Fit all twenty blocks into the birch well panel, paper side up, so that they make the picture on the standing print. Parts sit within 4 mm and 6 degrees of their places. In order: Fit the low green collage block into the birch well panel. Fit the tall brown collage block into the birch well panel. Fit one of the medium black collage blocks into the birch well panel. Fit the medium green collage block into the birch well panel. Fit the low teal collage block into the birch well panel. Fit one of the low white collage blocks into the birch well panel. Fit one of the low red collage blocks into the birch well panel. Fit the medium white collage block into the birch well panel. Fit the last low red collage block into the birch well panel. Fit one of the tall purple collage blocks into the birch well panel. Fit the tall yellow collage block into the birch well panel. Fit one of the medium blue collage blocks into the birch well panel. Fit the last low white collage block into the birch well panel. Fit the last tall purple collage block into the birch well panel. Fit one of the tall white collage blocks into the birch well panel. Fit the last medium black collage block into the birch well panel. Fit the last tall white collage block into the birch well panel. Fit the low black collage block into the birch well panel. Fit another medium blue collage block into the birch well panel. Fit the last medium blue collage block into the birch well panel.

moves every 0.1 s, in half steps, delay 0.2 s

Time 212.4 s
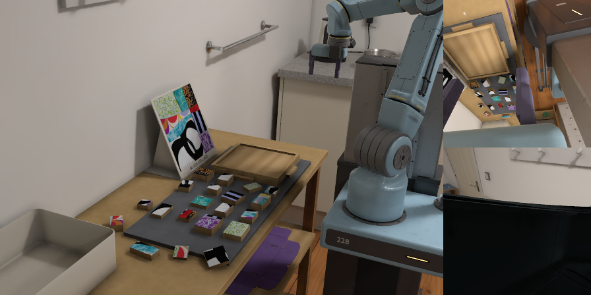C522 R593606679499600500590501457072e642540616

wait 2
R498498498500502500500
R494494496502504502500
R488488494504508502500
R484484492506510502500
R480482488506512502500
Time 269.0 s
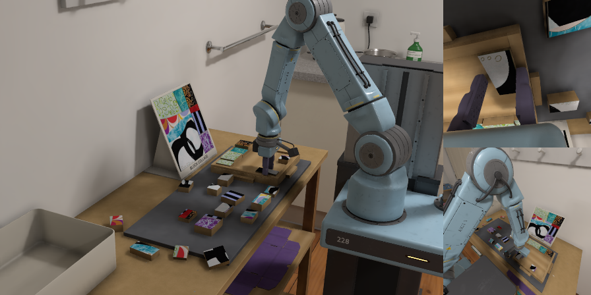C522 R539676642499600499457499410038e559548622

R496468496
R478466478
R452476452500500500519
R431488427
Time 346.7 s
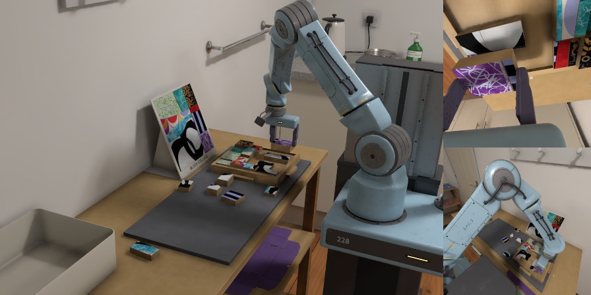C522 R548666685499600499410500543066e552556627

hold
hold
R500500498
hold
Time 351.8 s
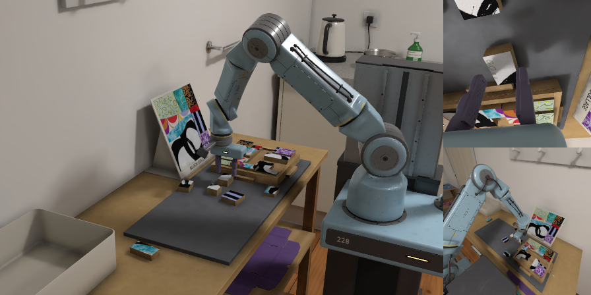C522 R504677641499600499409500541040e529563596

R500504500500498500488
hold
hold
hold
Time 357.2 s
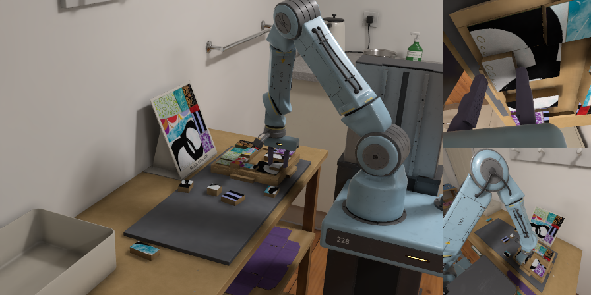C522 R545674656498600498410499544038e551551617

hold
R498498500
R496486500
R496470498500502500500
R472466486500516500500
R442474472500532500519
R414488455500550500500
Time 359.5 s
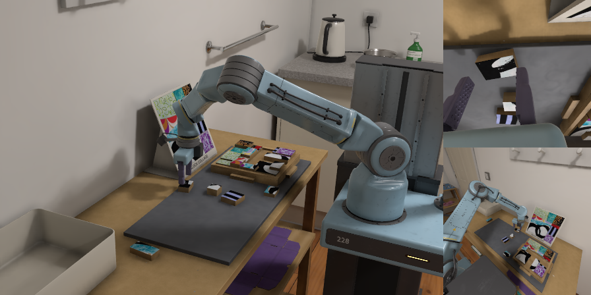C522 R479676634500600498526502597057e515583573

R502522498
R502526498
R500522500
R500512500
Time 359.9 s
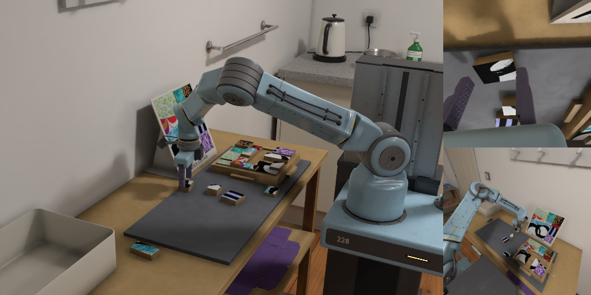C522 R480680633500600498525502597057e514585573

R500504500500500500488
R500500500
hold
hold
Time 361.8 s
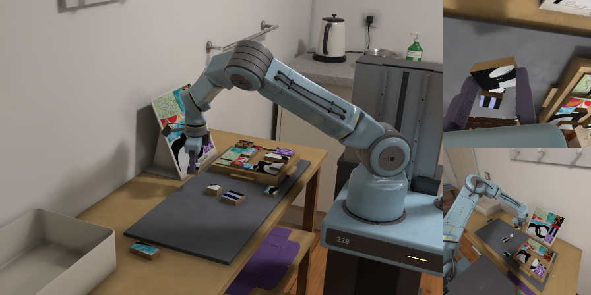C522 R489666639499600499497501600049e521571578

R608500555500434498500
R608500555500434498500
R608500553500434498500
R608498555500434500500
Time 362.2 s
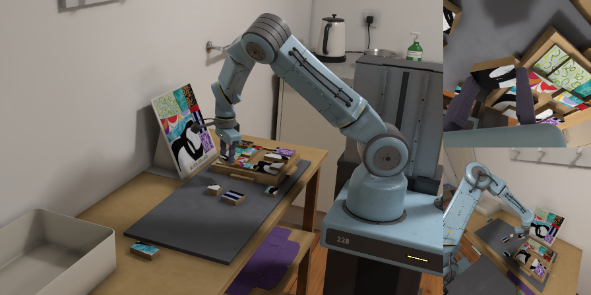C522 R512665651499600499449500586049e532559594

R604500553500436500500
R600502549500442498500
R584506541500458498500
R568512533500476500500
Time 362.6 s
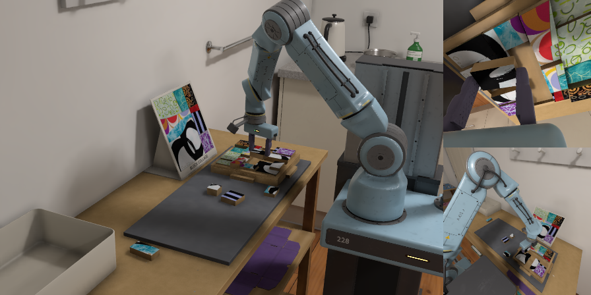C522 R534665662499600499415500553049e546552610

R544516520500490500500
R524518510
R506514504
hold
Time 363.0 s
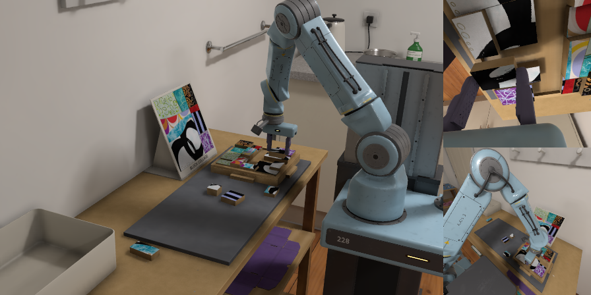C522 R545667667499600499410499543049e551551617

R500500500
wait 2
R500502500
R500506500
R500508500
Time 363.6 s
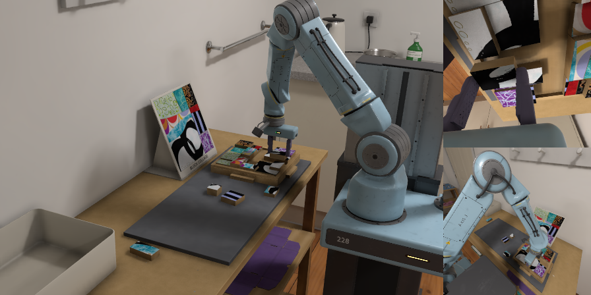C522 R545669667499600499410499543049e551552619

R500508500
R500508498
R500510498
R500512500
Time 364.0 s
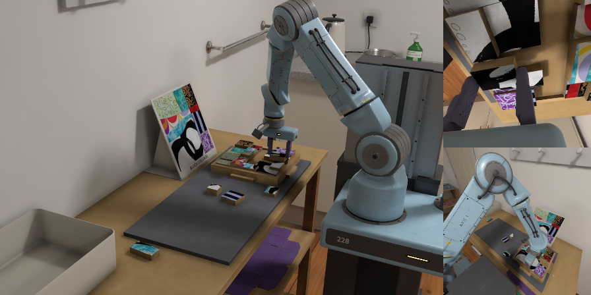C522 R545671667499600499410499543049e550553620

R500512500
R500510500
R500508500
R500508500
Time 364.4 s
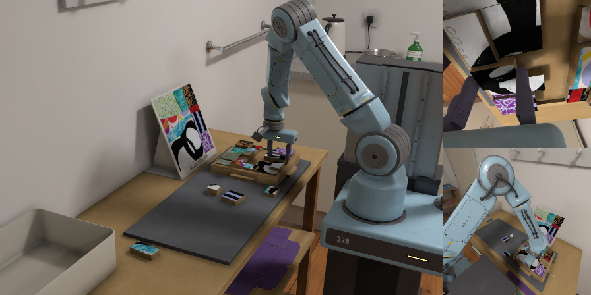C522 R545673667499600499410500543049e550554621

R500510500
R502508500
R502508500
R500506500
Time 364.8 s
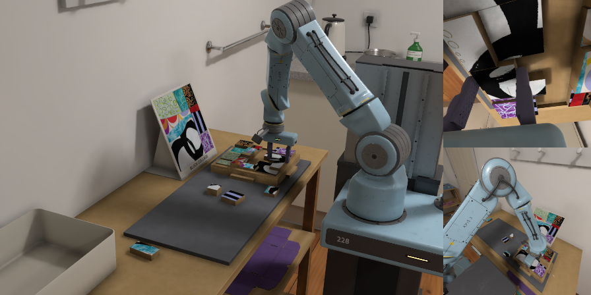C522 R545675667499600499410500543049e549556623

R500504500
R500502500
hold
hold
R500500500500500500510
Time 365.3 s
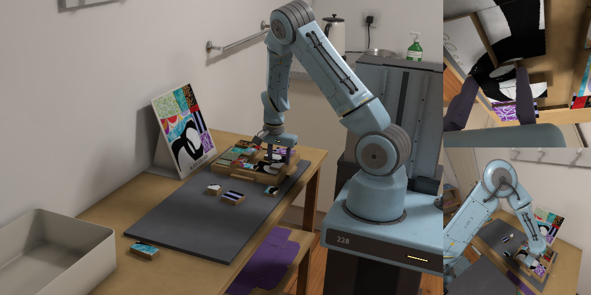C522 R545676667499600499410500543049e549556623

R500500500500500500506
hold
hold
hold
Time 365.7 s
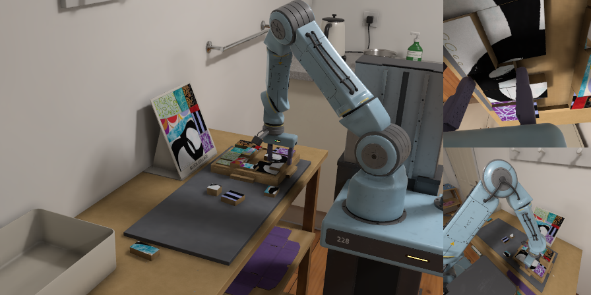C522 R545676667499600499410500543055e549556623

R498496502
R498486502
R498468502
R486460488500512500500
R464466466500532500500
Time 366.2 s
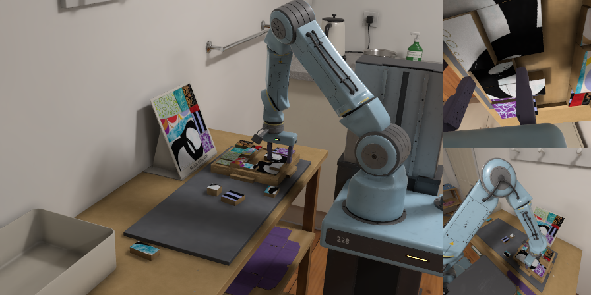C522 R545672668499600499410500543055e550554621

R444476446500552500485
R435490435500570500500
R431498431500582500500e449514418
R429502431500586500500
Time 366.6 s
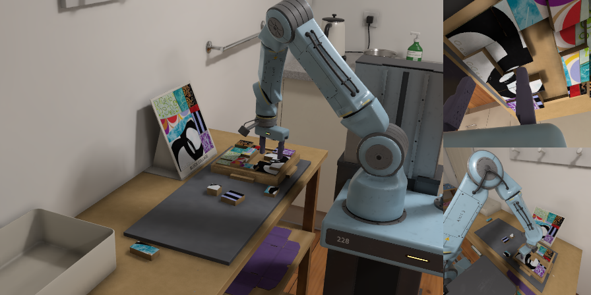C522 R534667657499600499432500573048e542553606

R429500431500586500500
R429502431500584500500
R429502431500584500500
R429502431500584500500
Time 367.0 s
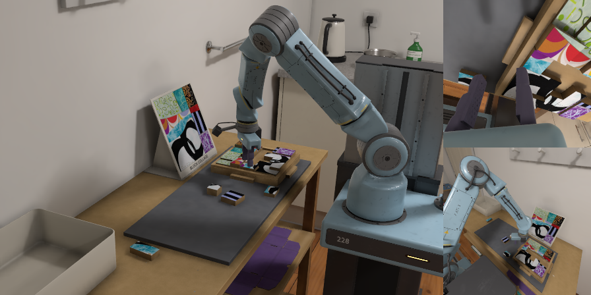C522 R519667642500600499489501599040e531559585

R433508437500572502500
R440522443500550502500
R456530460500528500500
R476532478500512500500
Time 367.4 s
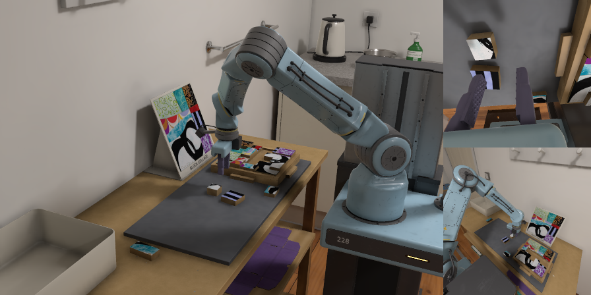C522 R505669628499600499541502591040e524568567

R492524492
R498512498
hold
hold
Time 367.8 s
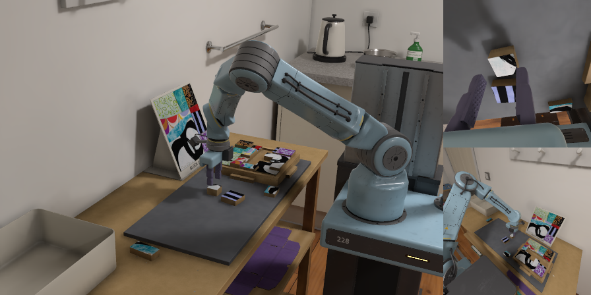C522 R501675625499600499546502589040e521573564

hold
R502512500
R502522500
R500522502e494510510
R500516502
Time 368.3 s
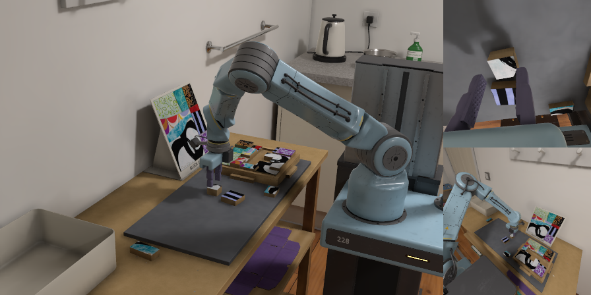C522 R502677625499600498546502589040e520574564

R500508500
R500504498500500500488
hold
hold
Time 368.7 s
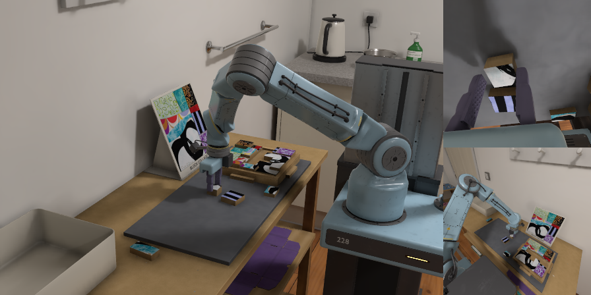C522 R502679625499600498546502589037e520575566

hold
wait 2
R500500500500500500490
hold
R500498502
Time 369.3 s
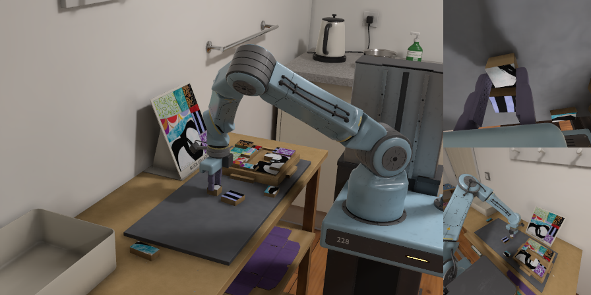C522 R502679625499600498546502589033e520575566

R500484502500498500500
R500468500500494500500
R502454500500476500500
R506450506500454500500
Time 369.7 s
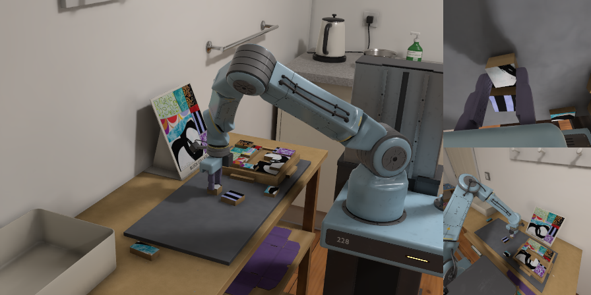C522 R502677625499600498544502590032e521573565

R514454516500436500500
R522466524500426500500
R528478530500420498500
R530488532500420498500
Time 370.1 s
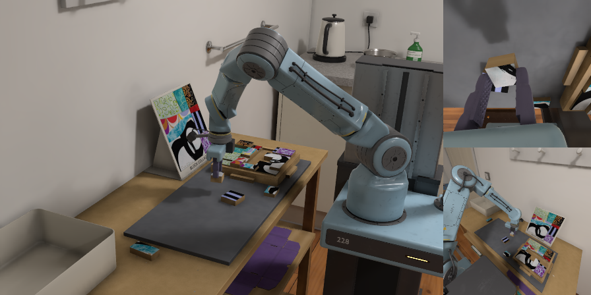C522 R504667627499600499508501600032e529562571

R532494534500420500500
R534496536500418500500
R534498536500418500500
R534498534500420500500
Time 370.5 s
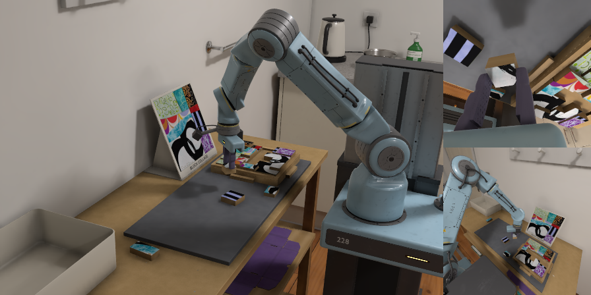C522 R510664635499600499449501586032e535555584

R534498536500418500500
R534500536500418500500
R534500534500418500500
R534500534500418500500
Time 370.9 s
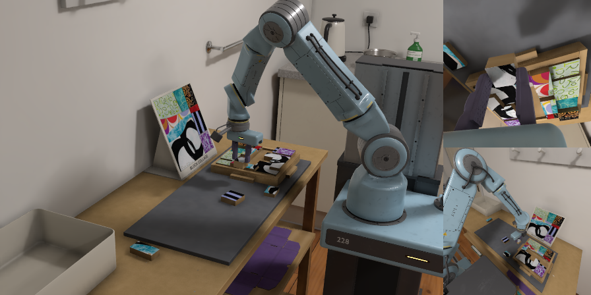C522 R517664643499600499409500540032e543550597

R534498534500420500500
R534500536502420500500
R534500534502420500500
R532500534500420500500
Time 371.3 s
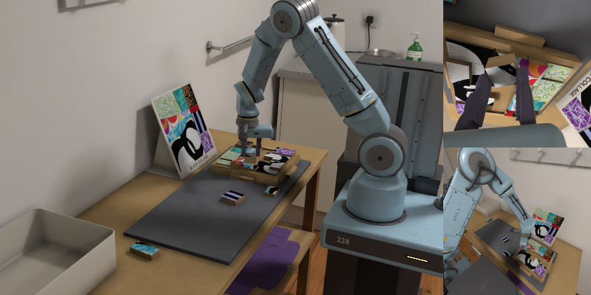C522 R525664650499600499402499480032e551548608

R532500534500420498500
R534502534500424500500
R538506536500436500500
R540510540500450500500
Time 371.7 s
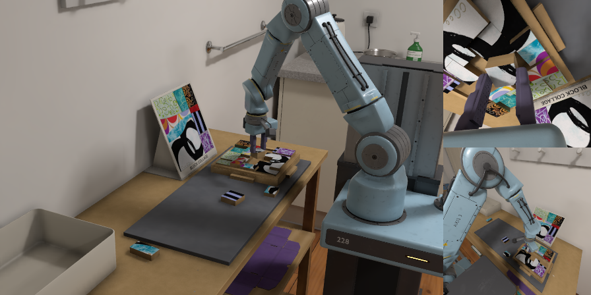C522 R532664658499600499431499428032e558547618

R528516528500472500500
R516520516502490500500
R508514506
R502504502500500500500
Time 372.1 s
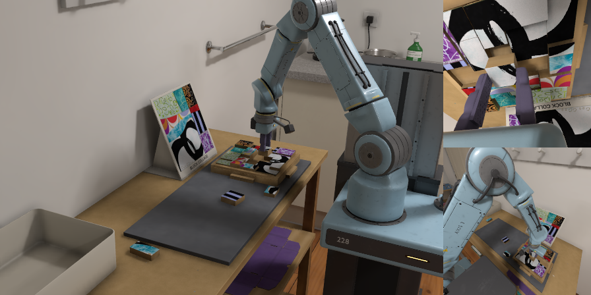C522 R539667665499600499456499410032e563549625

R500500500
hold
hold
R500502500
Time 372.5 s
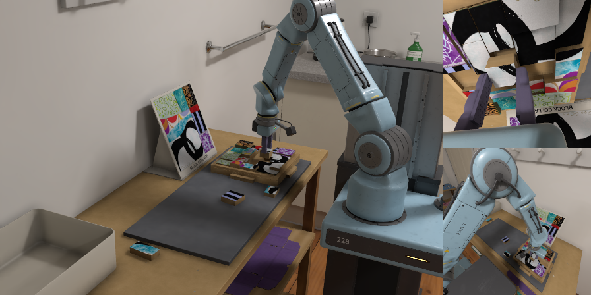C522 R539668666499600499457499410032e563549626

R500506500498500498500
R500508498
R500508498
R500508500
R500510500
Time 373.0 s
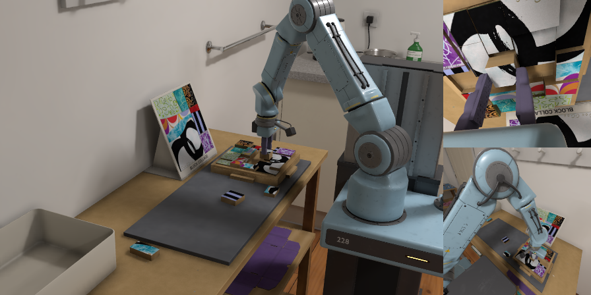C522 R539669665500600498457499410032e562550627

R500510500
R500508500
R500508500
R500508500
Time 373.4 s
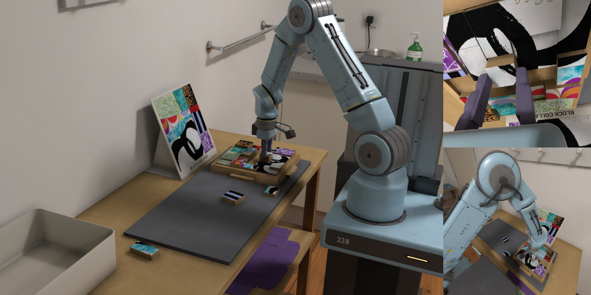C522 R539671665500600498457499410032e561551628

R502508500
R504510498
R504508498
R502504500
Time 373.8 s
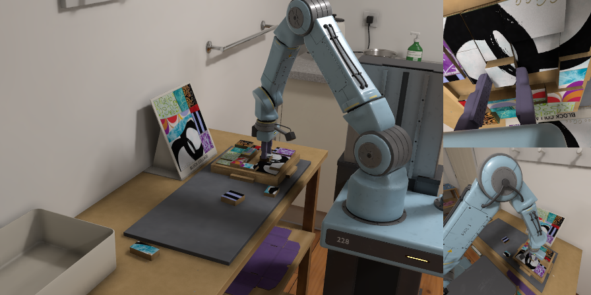C522 R540673665500600498457499410032e560552629

hold
R500502500
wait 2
R500502500500500500510
R500502500500500500506
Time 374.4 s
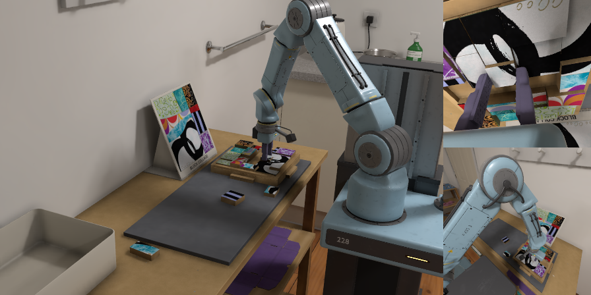C522 R540674665500600498457499410032e560552629

hold
hold
R500498500
R498496498
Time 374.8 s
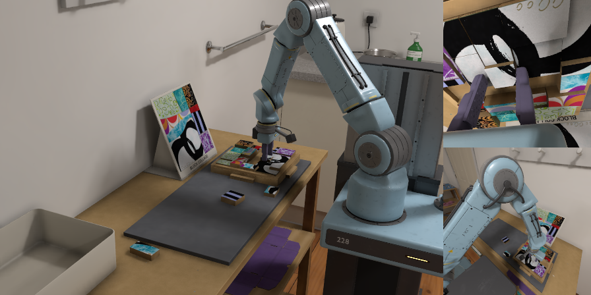C522 R540674665500600498457499410038e560553629

R498486496
R500470496
R500464474500498500500
R501474438
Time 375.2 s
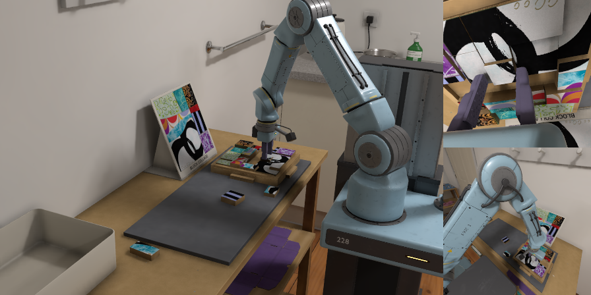C522 R540670665500600499457499410038e561550627

R499486404500496500519
R499494384500496502500
R499500374500496502500
R499502374500496500500
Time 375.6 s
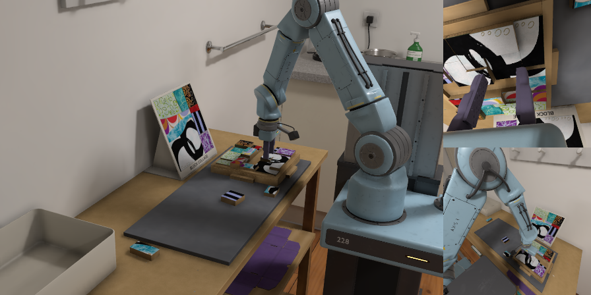C522 R540667649500600499459499409040e563545619

R499508386500496500500
R501520410
R501532438500498500500
R498534468
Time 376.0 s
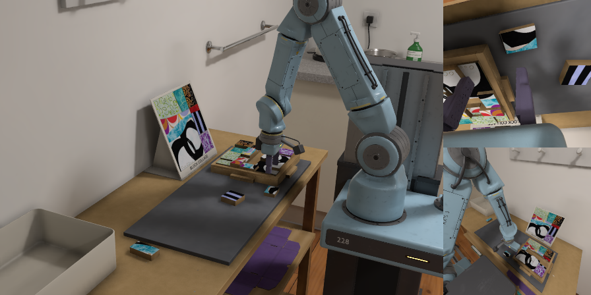C522 R540669621499600499461499408057e560540604

R498524488
hold
hold
R500500500
